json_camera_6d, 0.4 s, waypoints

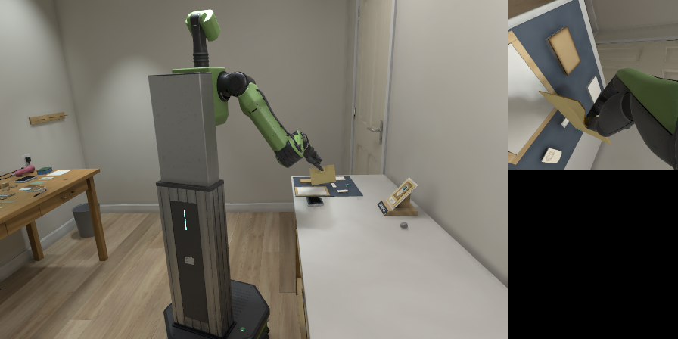R 343 -3 1632, 69 72 -6, 16 -8 98, 0, tips 15 41 124, 16 53 125, 7 45 63, -10 43 56. Base. Camera 561, -4 -96 -27
{"arm": {"position": [0.343, -0.003, 1.632], "rotation": [-0.703, 0.690, 0.171, 0.163, -0.078, 0.984], "gripper": 0.000, "thumb": [0.015, 0.041, 0.124], "index": [0.016, 0.053, 0.125], "middle": [0.007, 0.045, 0.063], "ring": [-0.010, 0.043, 0.056]}, "base": [0.000, 0.000, 0.000]}

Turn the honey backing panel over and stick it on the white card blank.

{"arm": {"position": [0.290, 0.024, 1.578], "rotation": [-0.742, 0.661, 0.108, 0.123, -0.025, 0.992], "gripper": 0.000, "thumb": [0.017, 0.050, 0.121], "index": [0.019, 0.043, 0.122], "middle": [0.007, 0.045, 0.063], "ring": [-0.010, 0.042, 0.057]}, "base": [0.000, 0.000, 0.000]}
